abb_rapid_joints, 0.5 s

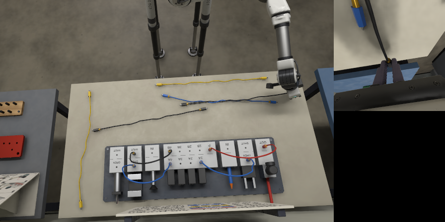R joints -79 105 117 82 104 70 77, 656 521 51, -5 53 -85, -100 -9 0, 14. Torso joints 619. Base. Camera 1088 -66 1110, -33 -3 -94, 5 100 -4
MoveAbsJ [-79.2,104.9,117.5,81.9,103.9,69.9,77.0], vmax, fine, tool0;
g_MoveTo 13.6;
Set_torso [618.9];
Set_base [0.0,0.0,0.0];

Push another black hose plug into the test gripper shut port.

MoveAbsJ [-73.2,103.1,104.0,66.7,79.8,85.0,69.8], vmax, fine, tool0;
g_MoveTo 0.4;
Set_base [-0.1,0.0,0.0];
